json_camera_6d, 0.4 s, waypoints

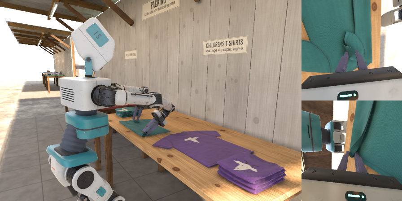R -36 223 1462, -69 66 -28, 53 73 43, 24. L -129 159 1770, -29 96 0, -82 -25 -52, 30. Base. Camera 506, 0 -98 -18
{"right": {"position": [-0.036, 0.223, 1.462], "rotation": [-0.495, -0.150, 0.856, 0.526, 0.732, 0.432], "gripper": 0.024}, "left": {"position": [-0.129, 0.159, 1.770], "rotation": [0.497, 0.154, -0.854, -0.818, -0.246, -0.521], "gripper": 0.030}, "base": [0.000, 0.000, 0.000]}

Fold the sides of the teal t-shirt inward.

{"right": {"position": [-0.034, 0.222, 1.464], "rotation": [-0.495, -0.148, 0.856, 0.532, 0.727, 0.434], "gripper": 0.024}, "left": {"position": [-0.127, 0.159, 1.772], "rotation": [0.497, 0.152, -0.854, -0.820, -0.239, -0.520], "gripper": 0.030}, "base": [0.000, 0.000, 0.000]}
